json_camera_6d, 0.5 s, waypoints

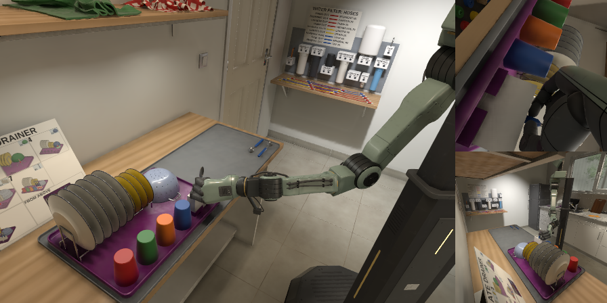R -98 123 990, -58 -14 80, -81 22 -54, 1, tips 22 41 129, 25 69 131, 8 53 81, -13 50 72. Base. Camera 726, 9 -85 -52
{"arm": {"position": [-0.098, 0.123, 0.990], "rotation": [0.096, 0.966, 0.242, -0.812, 0.216, -0.542], "gripper": 0.001, "thumb": [0.022, 0.041, 0.129], "index": [0.025, 0.069, 0.131], "middle": [0.008, 0.053, 0.081], "ring": [-0.013, 0.050, 0.072]}, "base": [0.000, 0.000, 0.000]}

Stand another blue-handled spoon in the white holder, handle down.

{"arm": {"position": [-0.098, 0.123, 0.990], "rotation": [0.095, 0.966, 0.242, -0.812, 0.216, -0.543], "gripper": 0.009, "thumb": [0.022, 0.036, 0.129], "index": [0.024, 0.076, 0.131], "middle": [0.008, 0.053, 0.087], "ring": [-0.013, 0.049, 0.078]}, "base": [0.000, 0.000, 0.000]}
